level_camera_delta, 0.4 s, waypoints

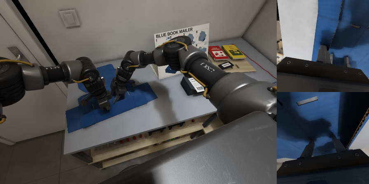R -158 651 455, -43 88 -19, 42 1 -91, 59. L -172 617 360, 12 99 -2, -41 6 91, 0. Base. Camera 669, 0 80 60, 100 0 0

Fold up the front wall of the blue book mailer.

R502512498499500499501 L480450450510499495500 B500500500
